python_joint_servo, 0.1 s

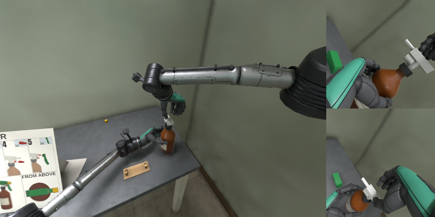R joints 109 13 -101 92 72 -97 114, 499 6 1110, 1 1 -100, 81 -59 0, 29, tips 15 25 124, 21 69 126, 4 68 125, -12 70 122, -27 71 109. L joints 20 30 -36 83 136 -35 -13, 498 15 967, -13 -99 0, -99 13 0, 67, tips 15 -4 124, 21 -86 125, 4 -86 125, -12 -86 122, -28 -83 109. Torso joints 340. Base. Camera 108 7 1414, 82 6 -58, 7 -100 0
right.servo_j([1.902, 0.224, -1.765, 1.613, 1.255, -1.691, 1.985])
right.gripper.move(0.029)
right.move_thumb(0.015, 0.025, 0.124)
right.move_index(0.021, 0.069, 0.126)
right.move_middle(0.004, 0.068, 0.125)
right.move_ring(-0.012, 0.070, 0.122)
right.move_little(-0.027, 0.071, 0.109)
left.servo_j([0.352, 0.521, -0.631, 1.448, 2.369, -0.604, -0.233])
left.gripper.move(0.067)
left.move_thumb(0.015, -0.004, 0.124)
left.move_index(0.021, -0.086, 0.125)
left.move_middle(0.004, -0.086, 0.125)
left.move_ring(-0.012, -0.086, 0.122)
left.move_little(-0.028, -0.083, 0.109)
torso.move(0.340)
base.move(0.000, 0.000, 0.000)

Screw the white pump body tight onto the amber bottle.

right.servo_j([1.892, 0.407, -1.749, 1.794, 1.148, -1.415, 1.585])
right.move_middle(0.004, 0.069, 0.125)
left.servo_j([0.353, 0.520, -0.632, 1.445, 2.369, -0.605, -0.233])
left.gripper.move(0.053)
left.move_thumb(0.014, -0.045, 0.117)
left.move_index(0.021, -0.063, 0.123)
left.move_middle(0.004, -0.074, 0.123)
left.move_ring(-0.012, -0.080, 0.121)
left.move_little(-0.028, -0.080, 0.109)
